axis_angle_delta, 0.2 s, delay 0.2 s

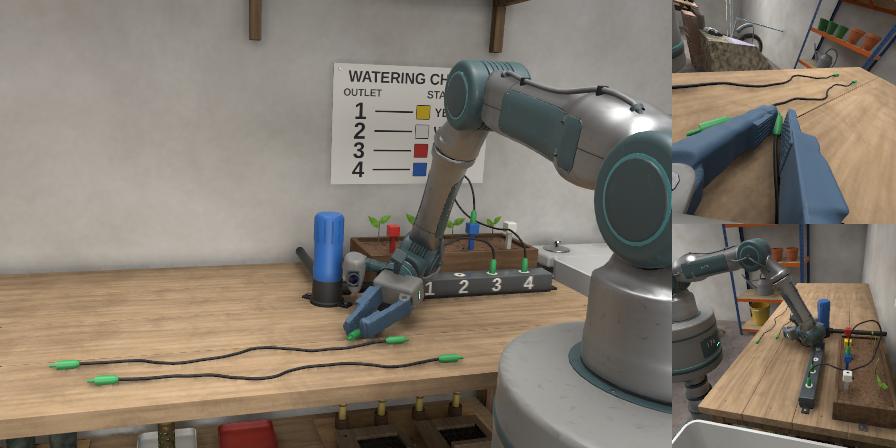R 495 178 19, -62 72 -31, 75 66 4, 10. Base. Camera -401 451 405, 94 -25 -22, -25 -97 3

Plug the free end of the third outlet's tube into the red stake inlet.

position: 0.2 -2.8 4.7; rotation: -0.72 -0.69 0.00 11.1; gripper: 0.0
base: 0.0 0.0 0.0
